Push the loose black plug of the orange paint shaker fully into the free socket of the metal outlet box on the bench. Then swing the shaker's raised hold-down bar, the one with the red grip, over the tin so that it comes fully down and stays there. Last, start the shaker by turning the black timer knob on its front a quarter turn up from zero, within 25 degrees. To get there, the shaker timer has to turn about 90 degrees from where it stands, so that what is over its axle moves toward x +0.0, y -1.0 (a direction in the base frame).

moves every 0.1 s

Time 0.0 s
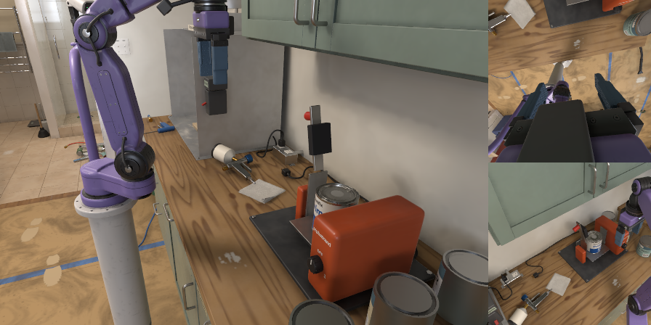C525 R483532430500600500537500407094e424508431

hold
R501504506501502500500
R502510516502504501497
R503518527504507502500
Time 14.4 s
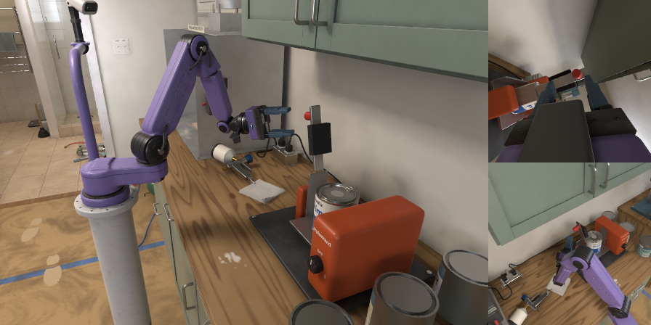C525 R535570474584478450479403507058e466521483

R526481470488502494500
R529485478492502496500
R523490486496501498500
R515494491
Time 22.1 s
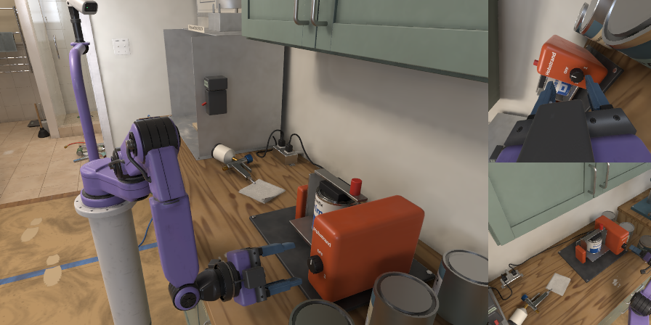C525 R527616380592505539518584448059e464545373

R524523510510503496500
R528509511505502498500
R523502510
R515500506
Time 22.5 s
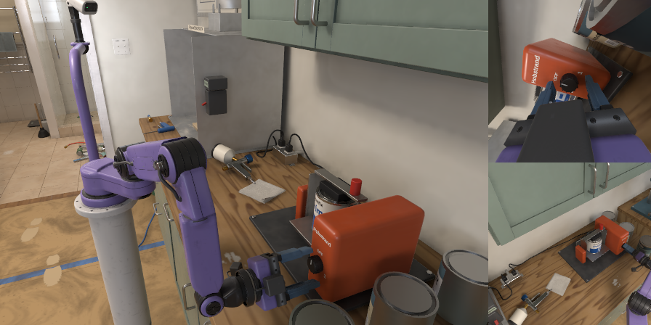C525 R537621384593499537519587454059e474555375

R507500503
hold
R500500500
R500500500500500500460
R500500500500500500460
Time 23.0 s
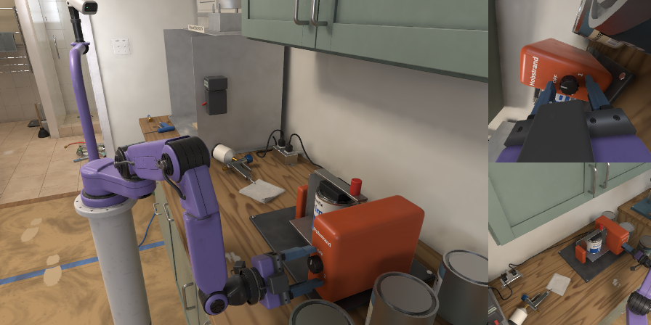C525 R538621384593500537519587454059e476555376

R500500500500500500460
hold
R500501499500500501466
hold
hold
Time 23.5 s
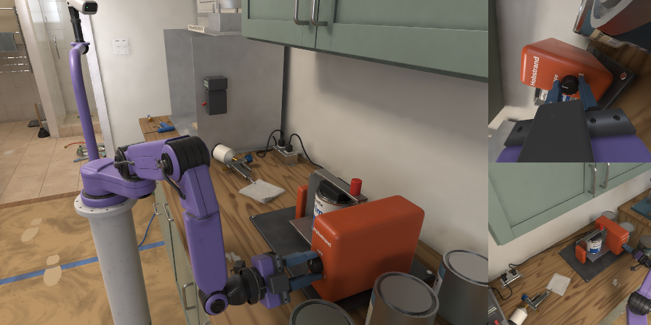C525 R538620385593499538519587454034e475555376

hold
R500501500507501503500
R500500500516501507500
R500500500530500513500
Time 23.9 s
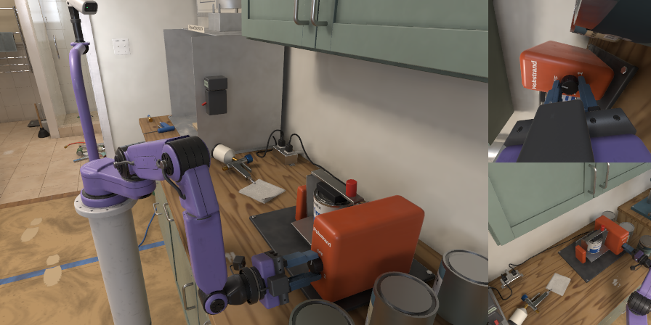C525 R538620385593500537513594469034e476555376

R500500500543500518500
R500500500548500520500
R500500500549500520500
R500500500549500520500
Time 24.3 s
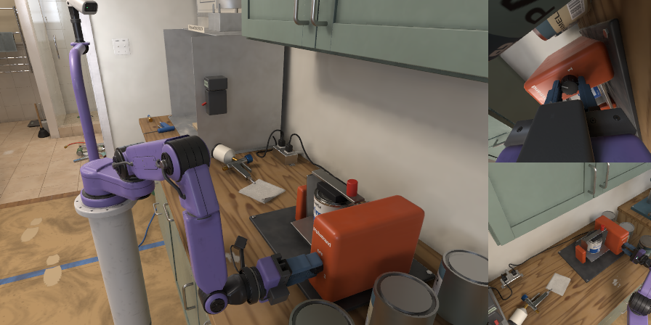C525 R538620385593500537485591538034e476555376

R500500500550500520500
R500500500550500520500
R500500500546500519500
R500500500529500512500
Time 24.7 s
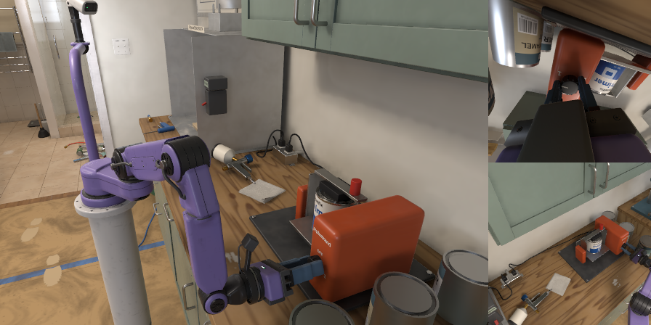C525 R538620385593500537466540585034e476555375

hold
hold
hold
R500500500501500500526
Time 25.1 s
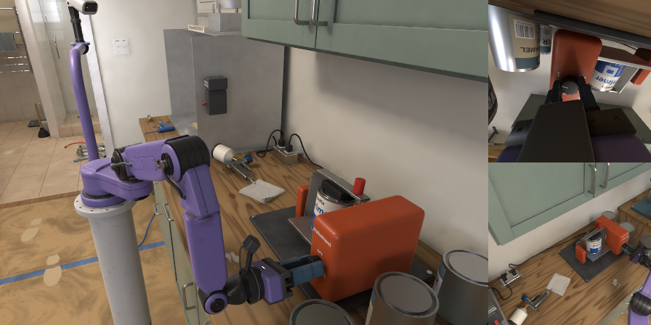C525 R538620385593500537465537586034e476554375

hold
hold
hold
R499500500
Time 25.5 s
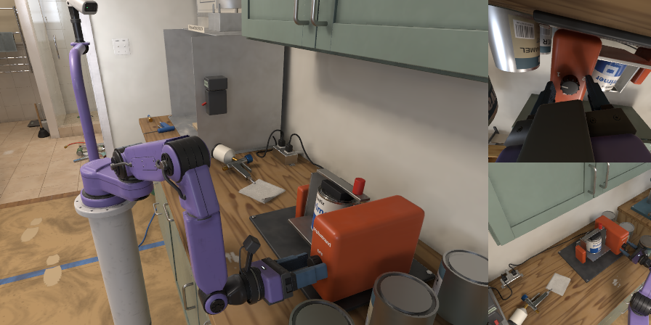C525 R538620385593500537465536587060e476555375

R491498497
R481497492
R472496488
R467495487e474494488
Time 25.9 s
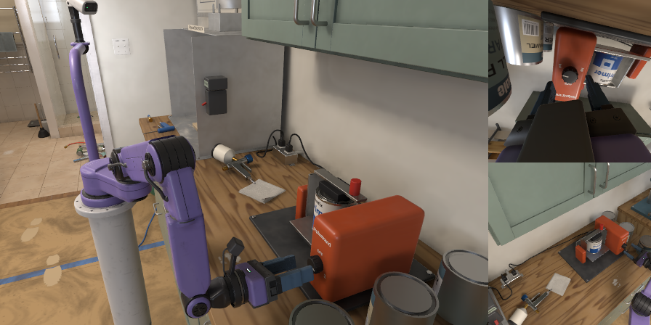C525 R528619381593500537465536587060e470553371

R473496489e477495493
R483497494
R491499497
hold
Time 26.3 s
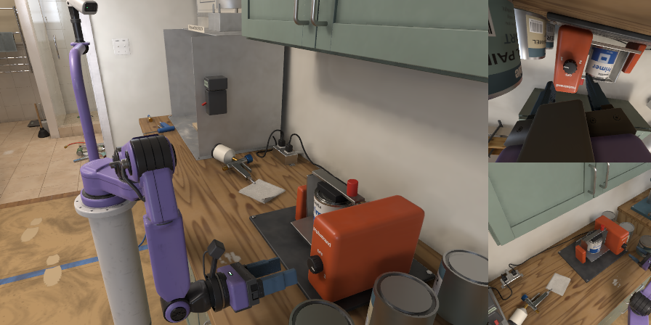C525 R522618378593500537465536587060e463552369

R500500500
hold
hold
hold
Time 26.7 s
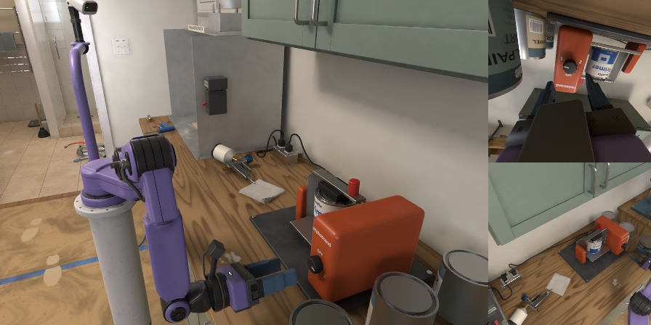C525 R522618378593500537465536587060e463552369

hold
hold
hold
hold
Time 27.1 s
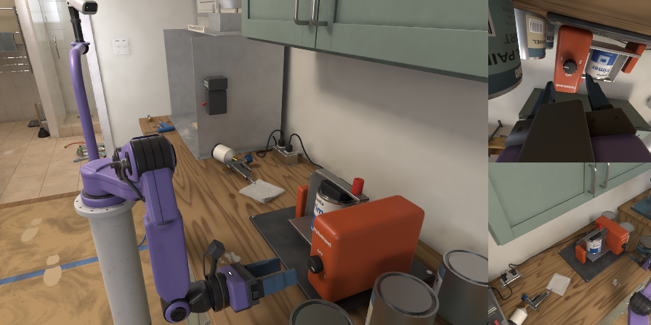C525 R522618378593500537465536587060e463552369

hold
hold
hold
hold
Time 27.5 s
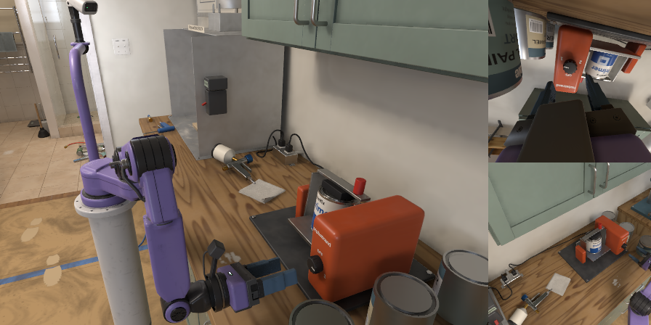C525 R522618378593500537465536587060e463552369

hold
hold
hold
hold
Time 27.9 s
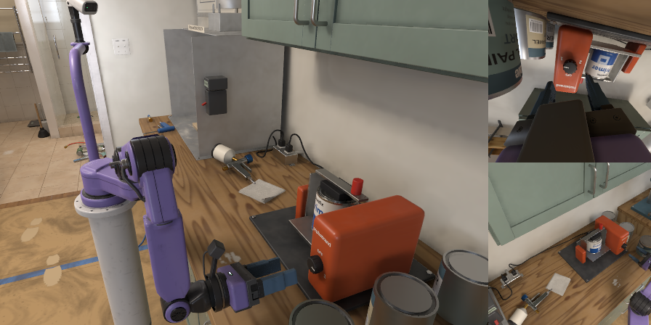C525 R522618378593500537465536587060e463552369

hold
hold
hold
hold
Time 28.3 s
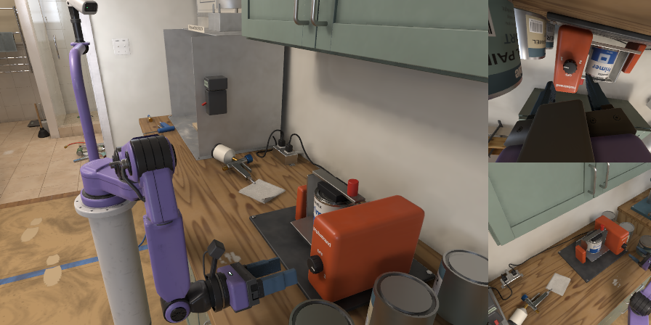C525 R522618378593500537465536587060e463552369

done
